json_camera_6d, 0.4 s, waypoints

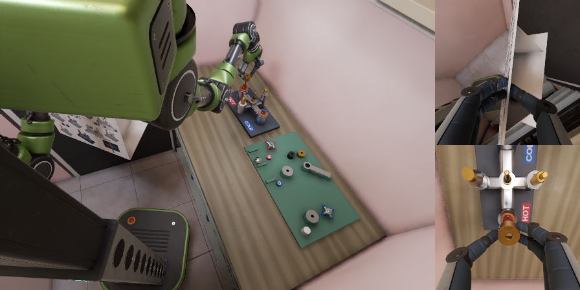R 149 -345 1037, -9 59 80, -86 37 -36, 26, tips 0 -21 145, 12 22 146, -12 21 146. L -563 -189 800, -36 54 76, 35 -67 65, 0, tips 0 7 144, 12 -6 146, -12 -7 146. Base. Camera 1671, 8 -56 -82
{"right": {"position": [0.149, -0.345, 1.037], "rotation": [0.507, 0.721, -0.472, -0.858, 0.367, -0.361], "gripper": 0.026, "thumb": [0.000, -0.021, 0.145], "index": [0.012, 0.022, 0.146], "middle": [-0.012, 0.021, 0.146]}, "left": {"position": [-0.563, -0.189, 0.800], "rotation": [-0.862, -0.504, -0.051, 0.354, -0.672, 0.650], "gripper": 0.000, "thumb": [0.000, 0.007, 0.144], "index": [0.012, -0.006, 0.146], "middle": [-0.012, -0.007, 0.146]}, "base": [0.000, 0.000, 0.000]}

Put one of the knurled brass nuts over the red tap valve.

{"right": {"position": [0.148, -0.341, 1.042], "rotation": [0.505, 0.722, -0.473, -0.859, 0.365, -0.360], "gripper": 0.011, "thumb": [0.000, -0.007, 0.140], "index": [0.012, 0.010, 0.143], "middle": [-0.012, 0.008, 0.142]}, "left": {"position": [-0.563, -0.190, 0.799], "rotation": [-0.862, -0.504, -0.051, 0.354, -0.673, 0.649], "gripper": 0.000, "thumb": [0.000, -0.017, 0.130], "index": [0.012, 0.017, 0.133], "middle": [-0.012, 0.017, 0.132]}, "base": [0.000, 0.000, 0.000]}
